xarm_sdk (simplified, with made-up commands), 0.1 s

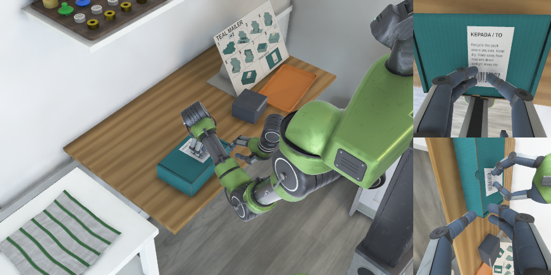R 496 -21 1004, 79 14 -60, 59 10 80, 19, tips 0 -19 146, 12 18 146, -12 18 147. L 607 52 977, 8 9 -99, 12 -99 -8, 15, tips 0 16 146, 12 -16 147, -12 -15 147. Base. Camera -238 852 2221, 50 -49 -71, -70 -71 0
right.set_servo_cartesian([495.7, -20.6, 1004.4, 127.0, -0.2, 99.8])
right.set_gripper_position(131)
right.move_thumb(0.0, -18.7, 145.6)
right.move_index(11.5, 17.5, 146.2)
right.move_middle(-11.5, 18.2, 146.8)
left.set_servo_cartesian([606.8, 51.7, 977.4, -175.3, -5.1, 6.3])
left.set_gripper_position(100)
left.move_thumb(0.0, 16.4, 145.5)
left.move_index(11.5, -15.5, 146.6)
left.move_middle(-11.5, -15.4, 146.6)
base.move(0.0, 0.0, 0.0)

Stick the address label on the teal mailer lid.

right.set_servo_cartesian([488.8, -32.7, 1007.0, 127.0, -0.2, 99.7])
right.set_gripper_position(130)
right.move_thumb(0.0, -18.5, 145.7)
right.move_index(11.5, 17.6, 146.1)
right.move_middle(-11.5, 18.3, 146.9)
left.set_servo_cartesian([593.4, 48.8, 970.8, -175.1, -5.2, 6.2])
left.set_gripper_position(95)
left.move_thumb(0.0, 15.4, 145.5)
left.move_index(11.5, -15.6, 146.2)
left.move_middle(-11.5, -15.1, 146.5)
base.move(-0.1, -0.1, 0.0)
